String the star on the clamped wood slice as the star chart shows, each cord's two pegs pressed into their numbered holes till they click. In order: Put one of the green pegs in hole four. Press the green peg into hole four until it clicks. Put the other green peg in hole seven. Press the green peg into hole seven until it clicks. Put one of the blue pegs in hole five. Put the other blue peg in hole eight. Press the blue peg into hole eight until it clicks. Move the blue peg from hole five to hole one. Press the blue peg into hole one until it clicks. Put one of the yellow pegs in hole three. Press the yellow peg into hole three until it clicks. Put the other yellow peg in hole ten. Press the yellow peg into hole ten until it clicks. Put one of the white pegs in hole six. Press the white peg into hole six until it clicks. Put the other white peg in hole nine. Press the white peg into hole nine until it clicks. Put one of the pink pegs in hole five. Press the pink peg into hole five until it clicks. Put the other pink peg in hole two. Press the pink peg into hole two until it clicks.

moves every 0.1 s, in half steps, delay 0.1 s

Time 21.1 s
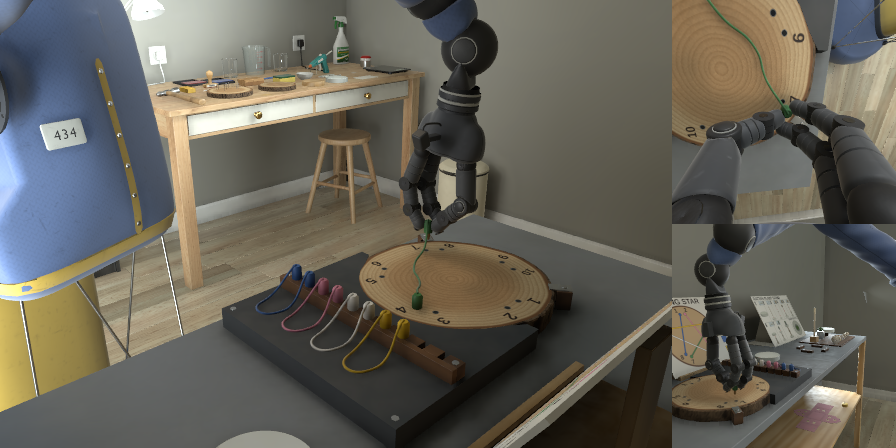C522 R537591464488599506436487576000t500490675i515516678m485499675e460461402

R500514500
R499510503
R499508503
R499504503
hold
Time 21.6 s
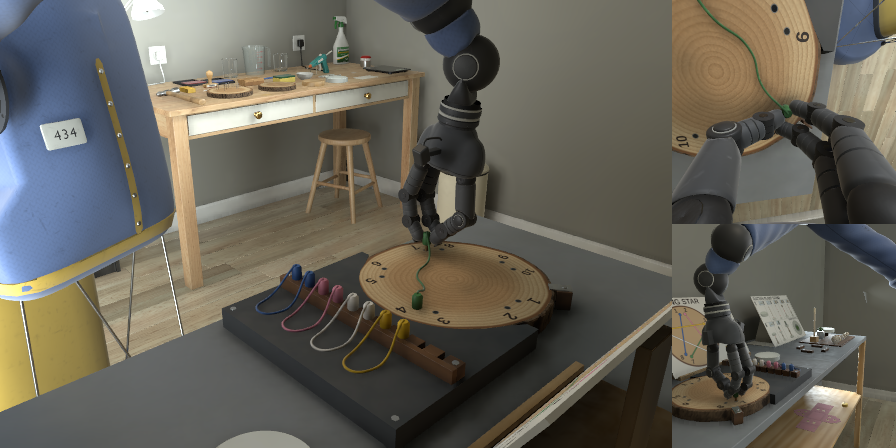C522 R537595464486599507436486576000t500490675i515516678m485499675e462463401

hold
R499502503
R499504503
R498506501
R498506501
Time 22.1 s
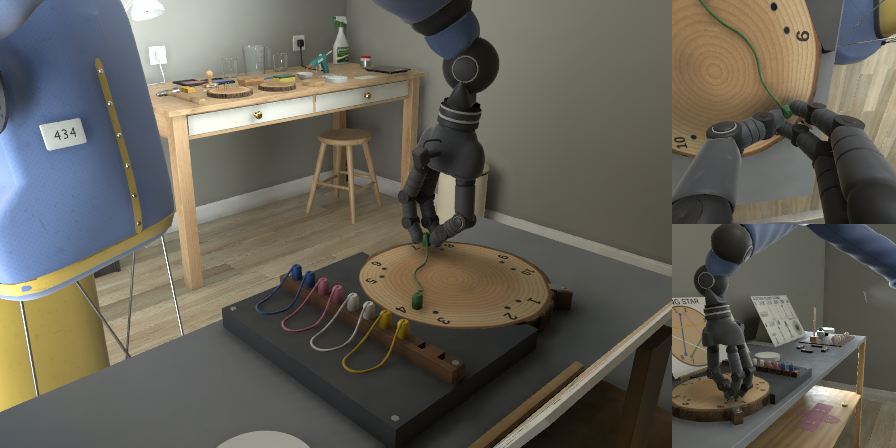C522 R537595464486599507436486576000t500490675i515516678m485499675e462463401

hold
hold
hold
R499502503
Rt500516492i500483493m500491495
R499500503t500505498i500494498m500497499
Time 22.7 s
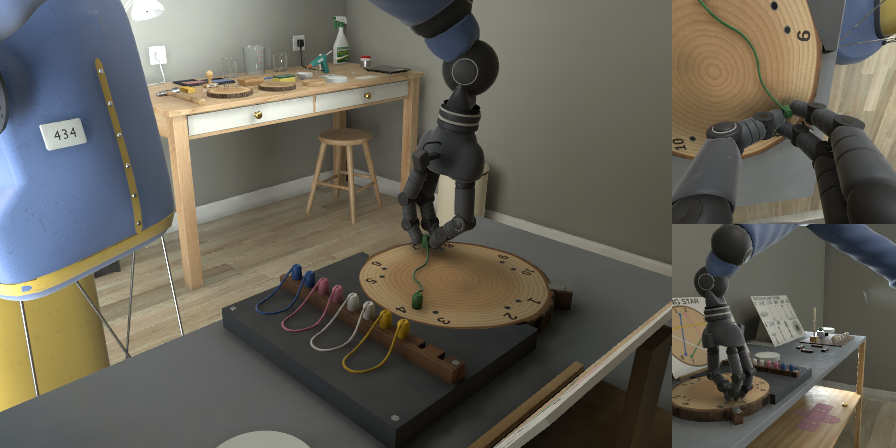C522 R537596464486599507436486576000t500490675i515516678m485499675e462464401

R497498503t500499500i500501500m500501500
Rt500498500i500502500m500502500
R499498503t500497500i500503500m500503500
R499496503t500496500i500504500m500504500
R499494503t500494501i500506500m500515502
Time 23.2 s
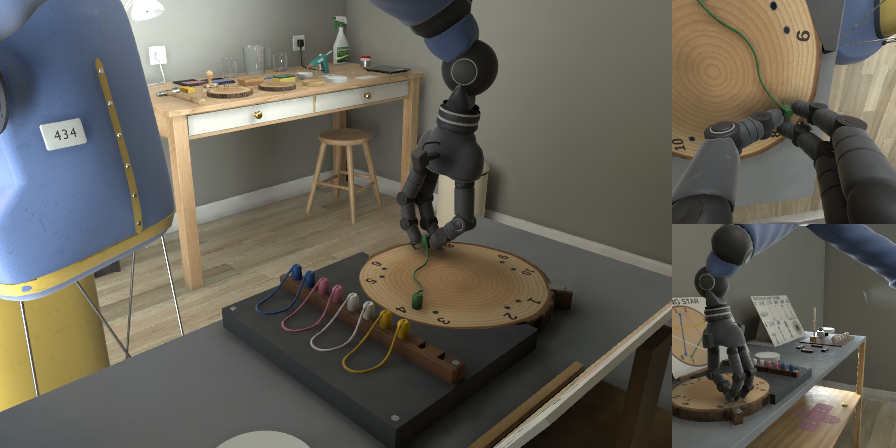C522 R537596464486599507436486576001t500487675i515519679m485502675e462464401

R500484500507500502500t500494501i500503499m500515502
R501476497514500503500t500495501i500499499m500513502
R510474492516500503500i500497500m500507502
R520478490511502502500m500504501
R519488493507502502500
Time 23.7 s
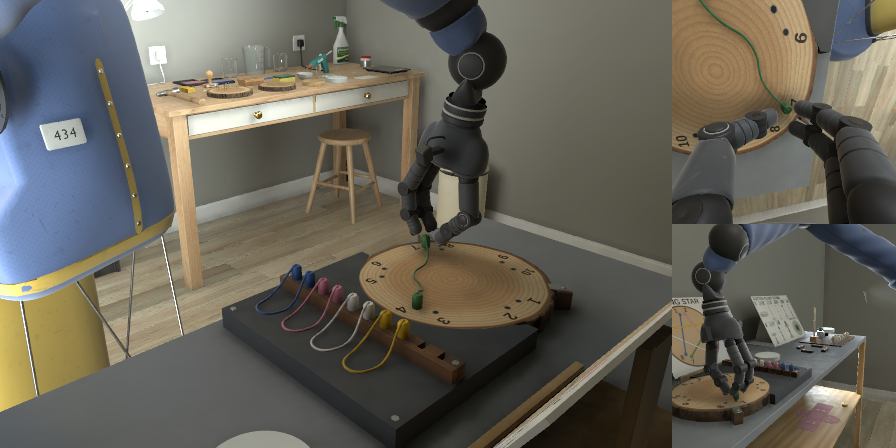C522 R538591463485598516437478574017t500480676i515521678m485518678e460465395

R514498497i500499500
R506504500e505504507
R501506502t500499500e505502507
R499504503e505506502
R499506503e506510500
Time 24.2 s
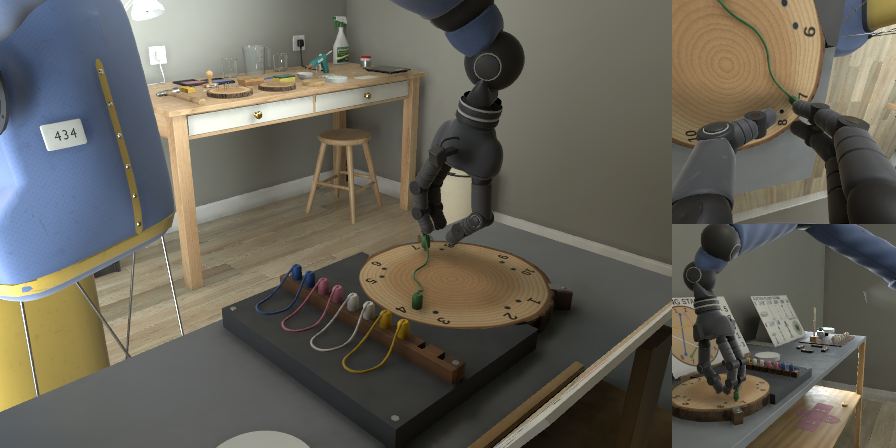C522 R541591462484597518438476574018t500479676i515520678m485520678e461466395

R499508503
R499508503
R499512503
R499514503
R496514501
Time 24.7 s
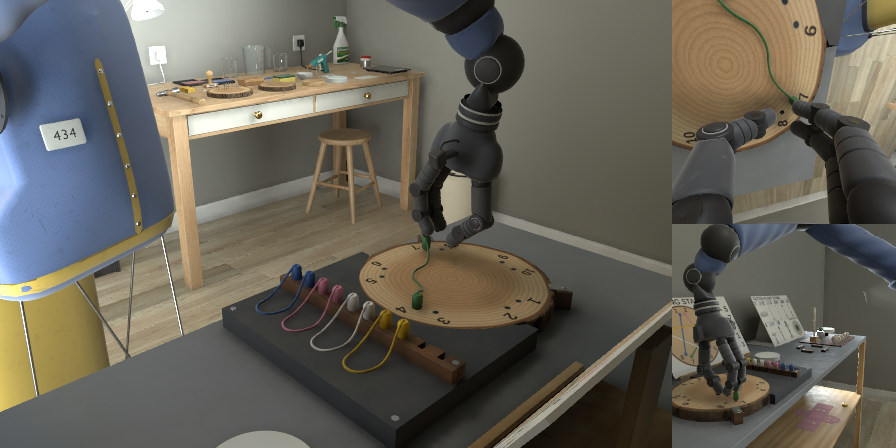C522 R541592462484597519438475574018t500479676i515519677m485520678e461467395

R496512501
hold
Ri500501502
R499508503
hold
hold
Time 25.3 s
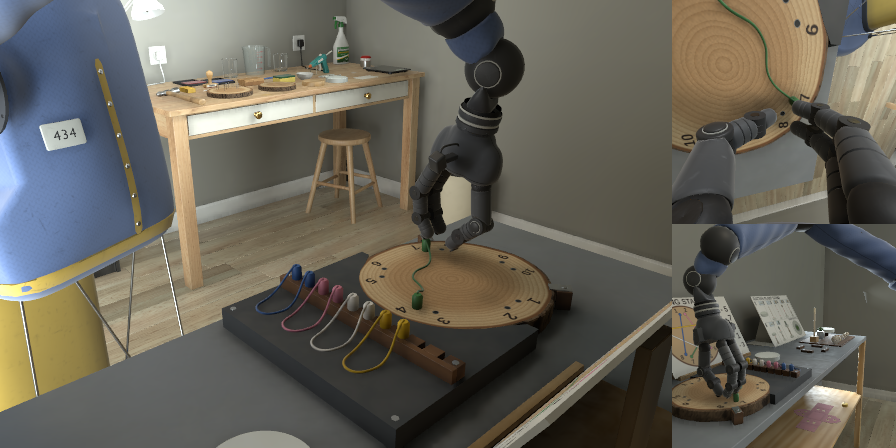C522 R541593462484597519438475574018t500479676i515519677m485520678e462467395

R496490501i500501502
R494470500499496498500
R476454494497484497500i500501502
R455446483494468496500i500499499
R432456472493452494500i500499499
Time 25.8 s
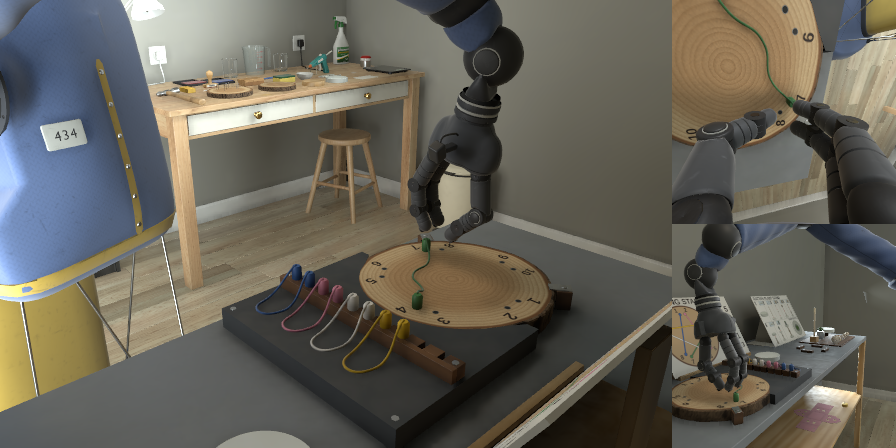C522 R538587460484597516431477569019t500479676i515521680m485520678e456459396

R414476464493440494500e445428508
R406488458495434493500e440430505
R406492454495432493500
R404496455495432493500
R405498456497434493500
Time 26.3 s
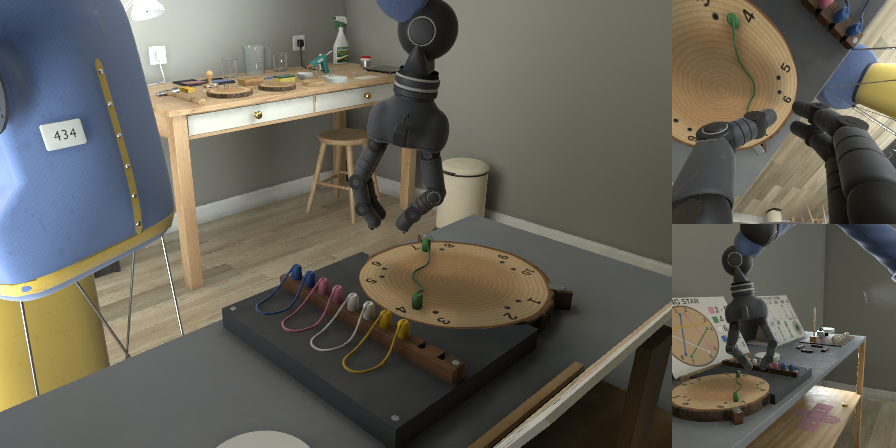C522 R516582450486599503404485525018t500479676i515520678m485520678e441443395

R403498453497434493500e436474447
R406498454499436492500e436486436
R416504457502434493500e438498431
R427506465502436493500e446512428
R451510478500450496500e468514448
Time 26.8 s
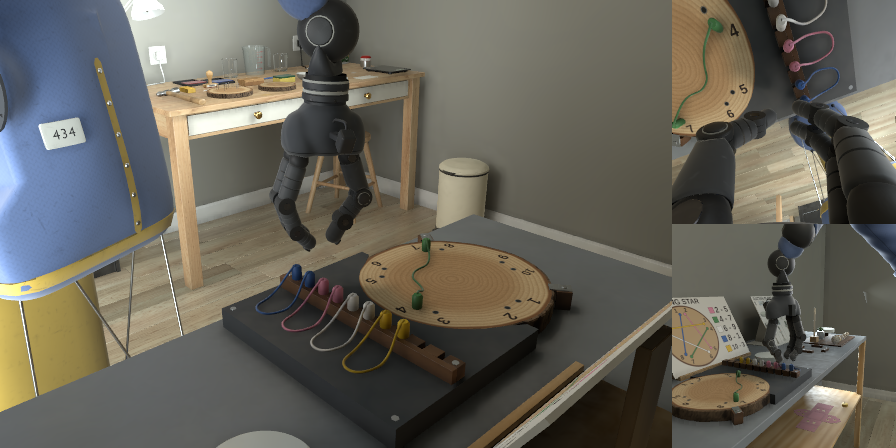C522 R489583436496600496410495457018t500479676i515520678m485520678e419436378

R474514488499466498500e486510473
R491510499500482500500e498506490
hold
hold
R498498501
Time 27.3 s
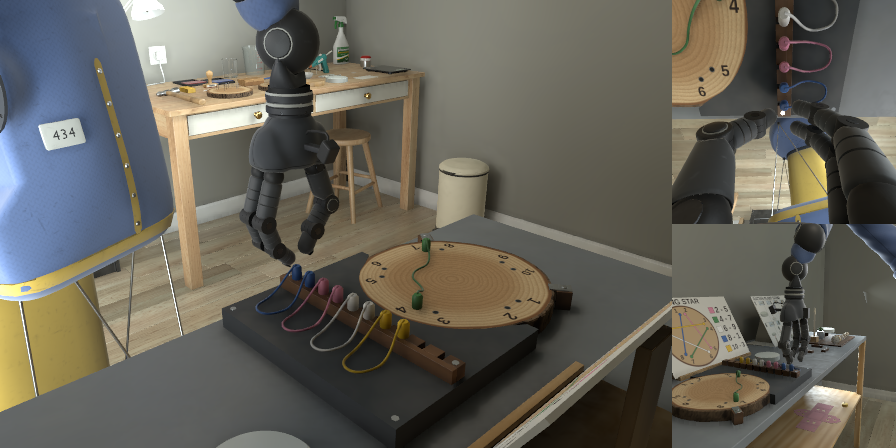C522 R484585433499600496422497438018t500479676i515520678m485520678e417436375

hold
R499498503
R499504503
R500514504
R500520504
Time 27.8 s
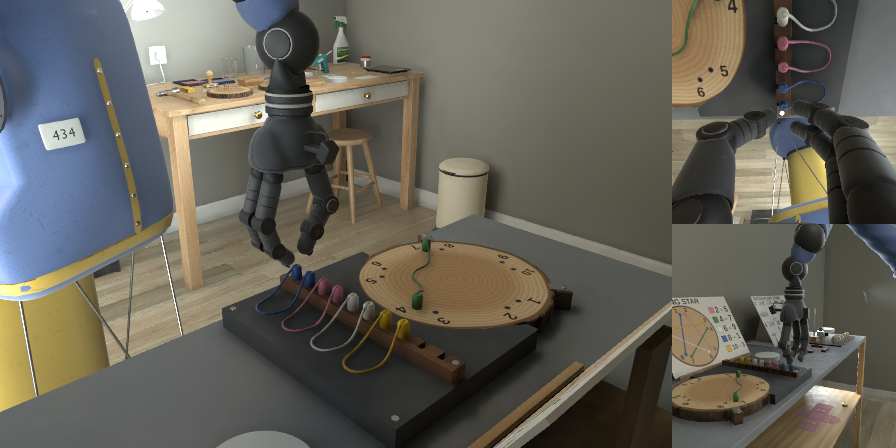C522 R484586433499600496421497438018t500479676i515520678m485520678e417437375

R499522503
R499520503t500504500i500494500m500495500
R499516503
R499508503t500504500
R499502503t500504500i500494499m500495500
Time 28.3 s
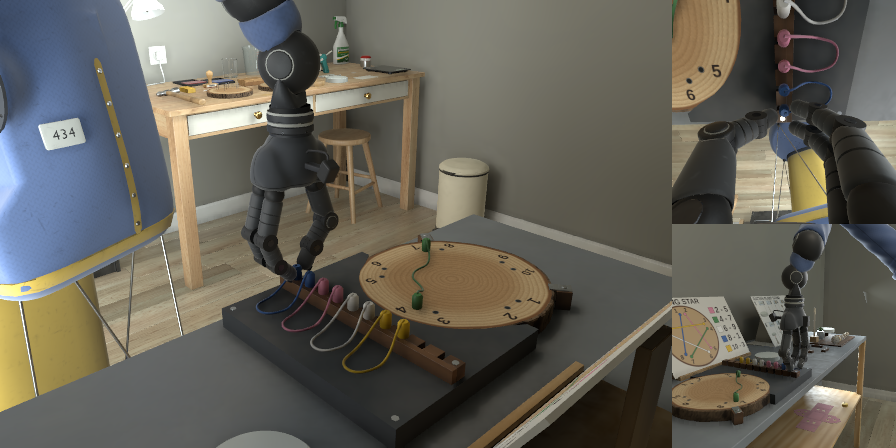C522 R484592433499600496421497438011t500482676i515515678m485516678e421440374

Rt500504500i500494499m500495500
Rt500499500i500499500m500495500
Rm500495500
Rm500495500
Rm500495500
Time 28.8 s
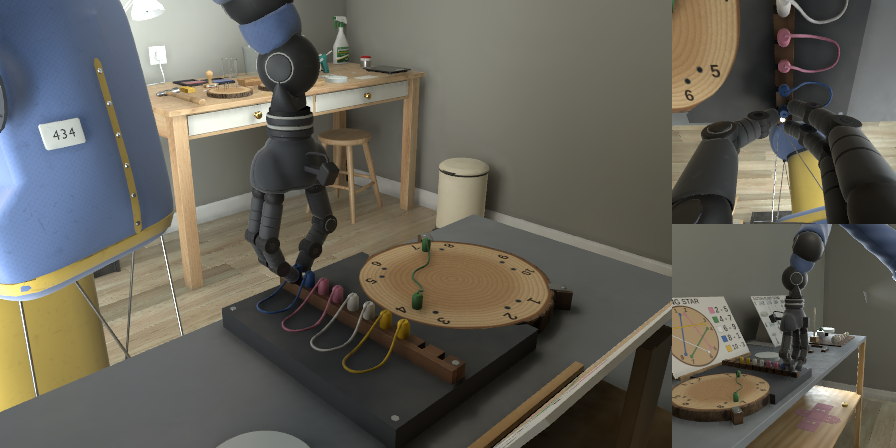C522 R484592433499600496421497438007t500482677i515514679m485509678e421440374

Rm500495500
Ri500498499m500499500
Rt500510496i500491496m500494496
Rt500520492i500484493m500487493
Rt500525488i500479491m500482490
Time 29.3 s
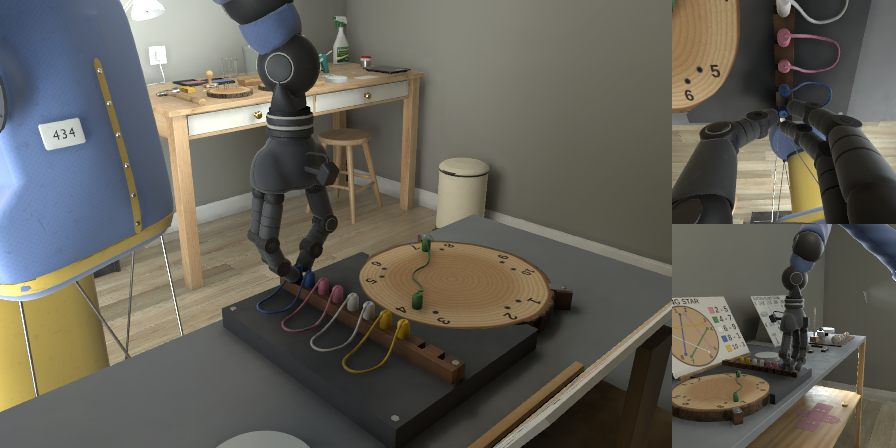C522 R484592433499600496421497438003t500483676i515512678m485505678e421440374

Rm500487493
Rm500490495
Rt500514493i500485493m500498498
Rt500501499i500497498m500512503
R499498503t500493501i500505499m500517503
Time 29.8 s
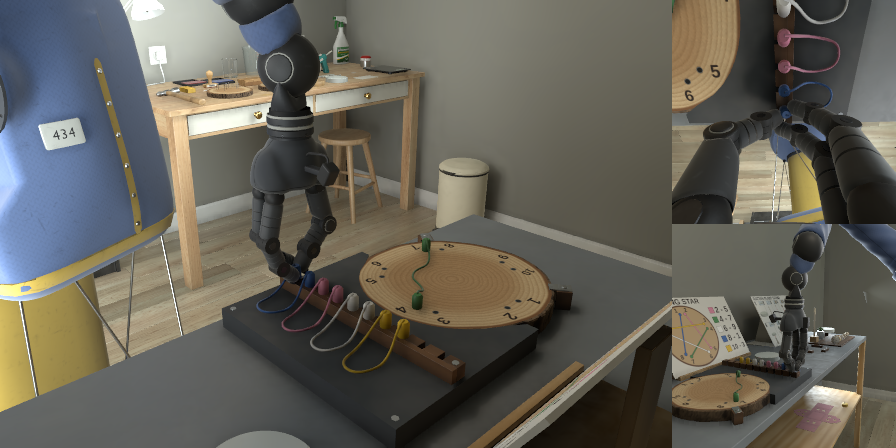C522 R484592433499600496421497438000t500487675i515513678m485498674e421440374

Rt500491502i500506500m500518504
R499496503t500491502i500506500m500514502
R499494503t500496501i500504500
R499488503t500499500i500501500
R499482503t500501500
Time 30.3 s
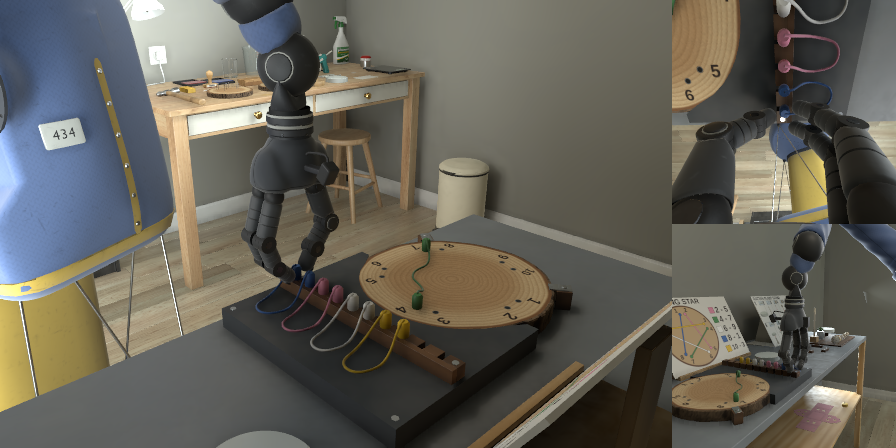C522 R484592433499600496421497438019t500478677i515520678m485518678e421440374

R499478503e485490499
R501476502e485490501
R499484503e491496499
R499494503e499500496
Re500502496
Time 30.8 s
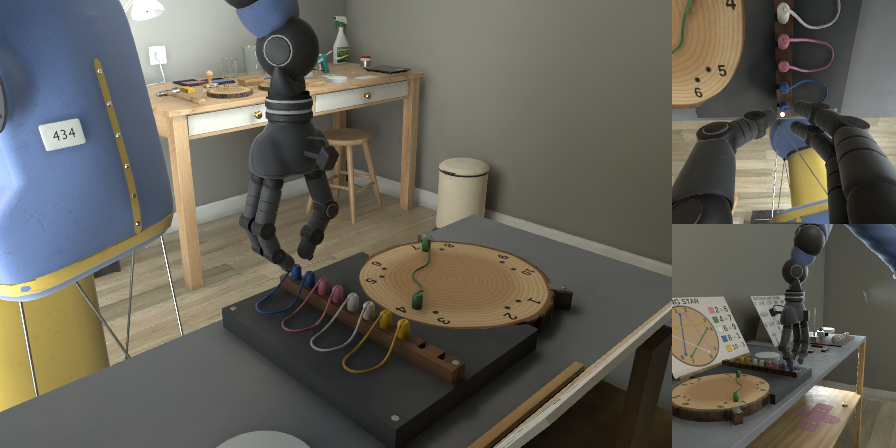C522 R484587433499600496421497438019t500479677i515520678m485520678e418438374

hold
R499500503
R500504504500500500500
R500512504
R499516503
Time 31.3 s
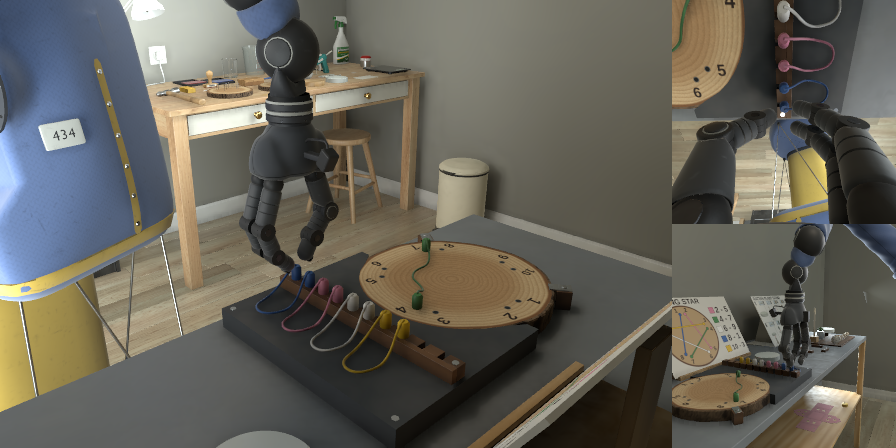C522 R484589433499600497421497438019t500479677i515520678m485520678e419439374

R497516503t500504500i500496500m500497500
R499512503t500505500i500495500m500496500
R499508503t500505500i500495500
Rt500505500i500495500m500496500
Rt500505500i500495500m500496500
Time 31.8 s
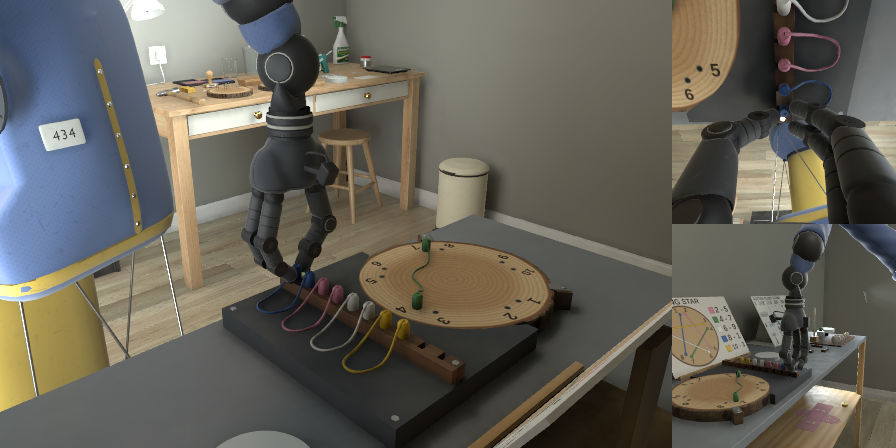C522 R483592433499600497421497438010t500484677i515516678m485516678e421441374

Rt500501500i500499500m500496500
Rt500499500m500496501
Ri500500499m500496500
Rm500495500
Rm500494500
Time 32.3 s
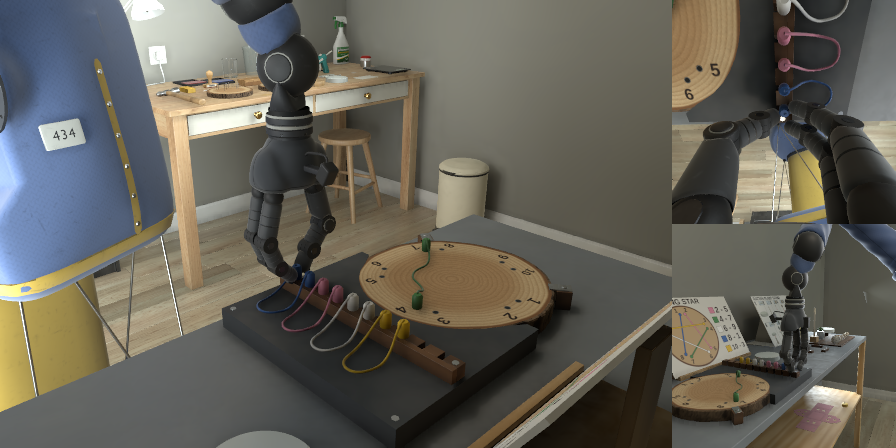C522 R483592433499600497421497438006t500484677i515515678m485510678e421441374

hold
Rm500495500
Rt500506498i500496499m500496498
Rt500516493i500488495m500489494
Rt500524488i500481492m500484491
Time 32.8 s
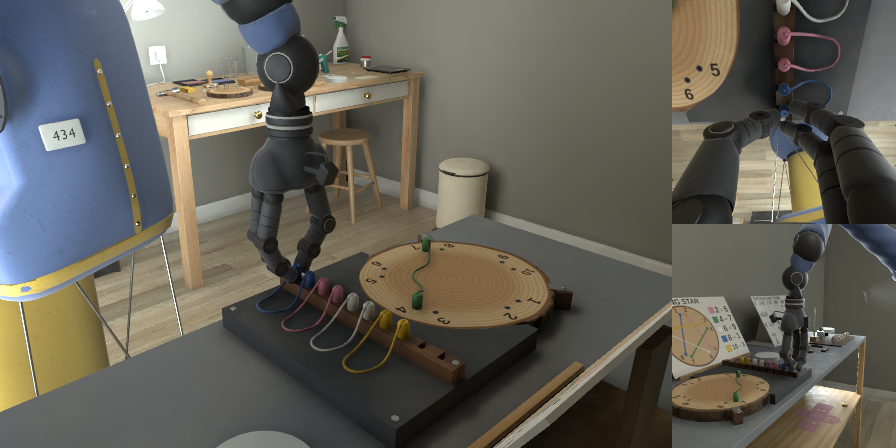C522 R483592433499600497421497438002t500485677i515515678m485505678e421441374

Rt500524487i500479491m500482490
Ri500479491m500487493
R499492503
R499482503e489492500
R501466504e482484503
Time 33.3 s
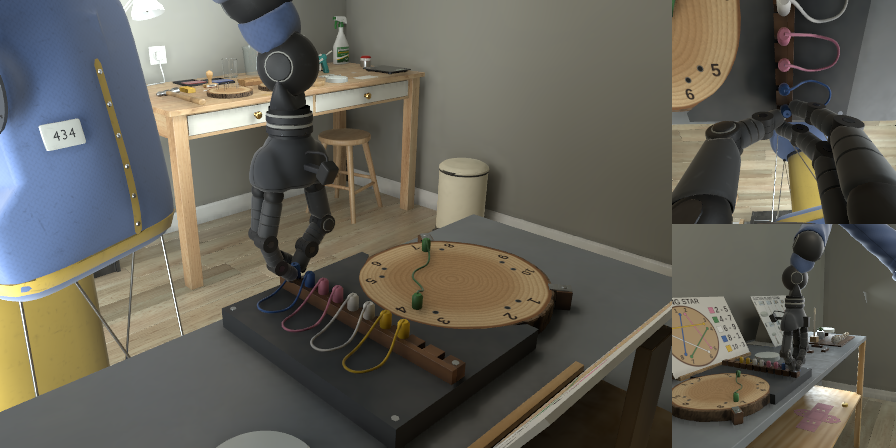C522 R484591433499600497421497438000t500489675i515515678m485499675e420440374

R505454509e479480506
R529452526499500503500e504482528
R559456544497500503500e535484553
R590472548495500504500e563496571
R603494536493500505500e577510576
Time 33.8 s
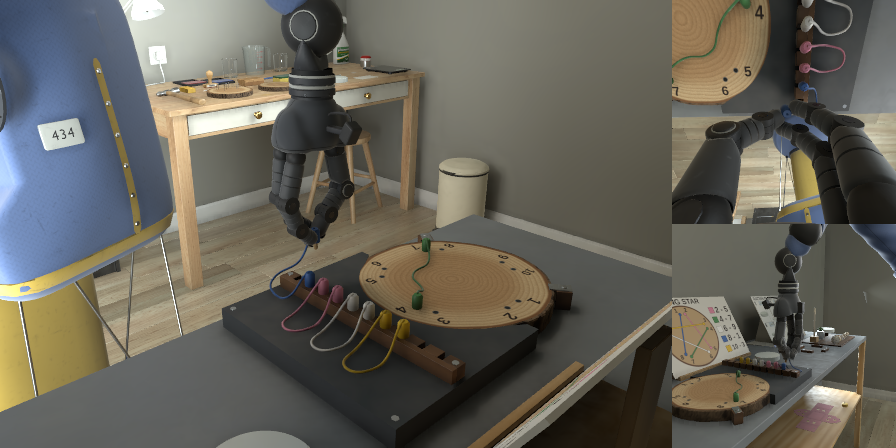C522 R496580440497600495422494438000t500489675i515515678m485499675e425435385

R601514524493500503500e582522572
R587528515493500503500e576528561
R551536506494500500500
R518538504496500500500
R501522502
